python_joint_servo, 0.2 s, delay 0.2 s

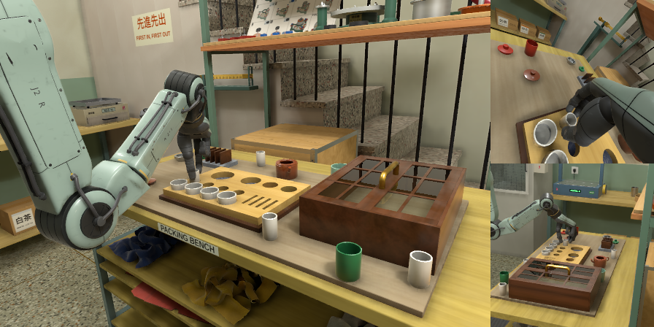R joints 1 3 125 18 -94 -24, 531 74 74, 0 0 -100, 86 51 0, 31, tips 19 30 149, 31 80 150, 8 80 150, -13 52 68. Torso joints 615. Base. Camera -151 -499 351, 82 49 -29, 50 -87 -5
arm.servo_j([0.017, 0.054, 2.173, 0.322, -1.647, -0.427])
arm.gripper.move(0.031)
arm.move_thumb(0.019, 0.030, 0.149)
arm.move_index(0.031, 0.080, 0.150)
arm.move_middle(0.008, 0.080, 0.150)
arm.move_ring(-0.013, 0.052, 0.068)
torso.move(0.615)
base.move(0.000, 0.000, 0.000)

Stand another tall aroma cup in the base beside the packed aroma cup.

arm.servo_j([0.018, 0.137, 2.176, 0.306, -1.727, -0.374])
arm.gripper.move(0.049)
arm.move_thumb(0.019, 0.023, 0.149)
arm.move_index(0.031, 0.090, 0.150)
arm.move_middle(0.008, 0.090, 0.150)
arm.move_ring(-0.013, 0.050, 0.077)
